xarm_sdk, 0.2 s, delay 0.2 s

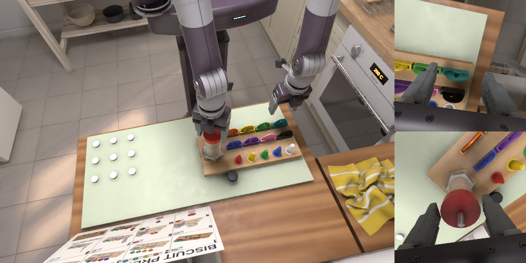R 460 -90 159, 1 1 -100, 53 85 1, 66. L 388 172 117, -12 0 -99, 1 100 0, 69. Base. Camera 824 -169 776, -53 5 -85, 19 98 -6
right.set_servo_cartesian([460.3, -89.7, 159.5, 179.3, 0.1, 147.7])
right.set_gripper_position(595)
left.set_servo_cartesian([387.9, 172.4, 117.3, 179.8, -6.9, 179.6])
left.set_gripper_position(625)
base.move(0.0, 0.0, 0.0)

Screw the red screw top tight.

right.set_servo_cartesian([460.1, -89.0, 159.5, 179.5, 0.3, 198.8])
left.set_servo_cartesian([387.7, 172.3, 117.4, 179.8, -6.9, 179.6])
base.move(-0.1, 0.0, 0.0)
